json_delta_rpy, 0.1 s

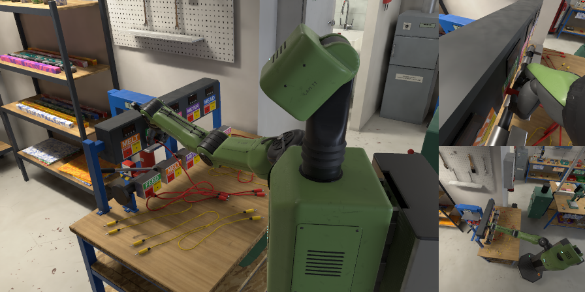R 559 -688 212, 46 -5 -89, -42 -89 -16, 0, tips 14 38 104, 18 62 109, 6 45 62, -10 44 55. Base. Camera 139 511 855, 12 -87 -47, -99 -12 -3

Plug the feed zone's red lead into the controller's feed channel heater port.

{"arm": {"position": {"x": -4.5, "y": -1.5, "z": -2.7}, "rotation": {"roll": -1.0, "pitch": 0.7, "yaw": 0.1}, "thumb": {"thumb_x": -3.6, "thumb_y": -9.1, "thumb_z": 7.6}, "index": {"index_x": -3.1, "index_y": 11.7, "index_z": 11.2}}}
